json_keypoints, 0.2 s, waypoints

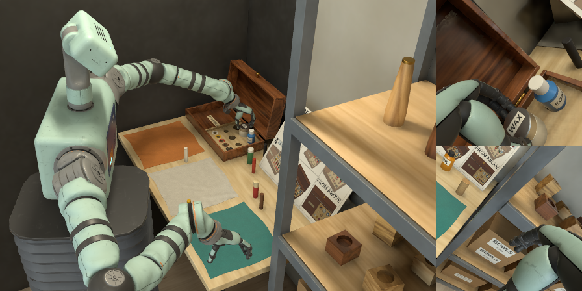R 400 -258 202, 0 0 -100, 99 17 0, 81, tips 13 -10 103, 18 89 104, 3 90 105. L 534 551 77, 1 -1 -100, -98 -19 -1, 35, tips 13 -13 104, 18 -62 105, 3 -60 105. Base. Camera 313 -1149 1218, 5 81 -59, 100 -6 0
{"right": {"points": [400.1, -258.3, 322.3, 350.4, -266.8, 202.3, 449.5, -249.6, 202.3], "thumb": [12.7, -10.4, 103.3], "index": [17.8, 89.0, 104.3], "middle": [3.4, 89.7, 105.3]}, "left": {"points": [532.0, 552.4, 196.7, 506.4, 546.2, 76.4, 560.7, 556.6, 77.0], "thumb": [12.7, -12.9, 104.5], "index": [18.0, -61.8, 105.4], "middle": [3.3, -59.7, 105.1]}, "base": [0.0, 0.0, 0.000]}

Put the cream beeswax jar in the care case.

{"right": {"points": [400.0, -259.2, 321.9, 350.7, -267.7, 201.8, 449.8, -250.4, 202.0], "thumb": [12.6, -10.3, 103.3], "middle": [3.4, 89.6, 105.3]}, "left": {"points": [532.2, 552.4, 194.3, 513.1, 547.7, 74.1, 554.1, 555.6, 74.5], "thumb": [14.1, -31.0, 101.4], "index": [16.8, -50.5, 103.4], "middle": [4.0, -54.5, 104.1]}, "base": [0.3, -0.4, -0.001]}
